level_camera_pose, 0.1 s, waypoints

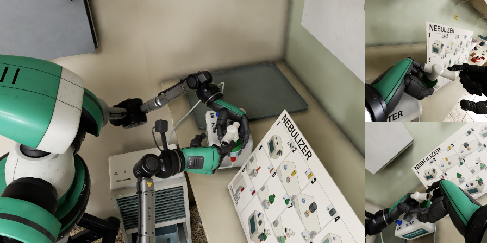R 47 672 729, 38 31 87, 92 1 -40, 44, tips 15 6 124, 15 88 125, 7 44 74, -10 40 66, -21 39 60. L 96 727 771, -9 60 -79, -99 -1 10, 24, tips 15 -19 124, 15 -72 125, 7 -45 63, -10 -42 56, -22 -42 51. Base. Camera 867, -4 64 77, 100 7 0
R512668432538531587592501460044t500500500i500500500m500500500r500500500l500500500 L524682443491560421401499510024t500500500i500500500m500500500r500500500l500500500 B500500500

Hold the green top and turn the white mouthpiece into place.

R510668434547531583587501450042i500495500l500501499 L524682443491560421401498510009t504465489i505533488 B501500500
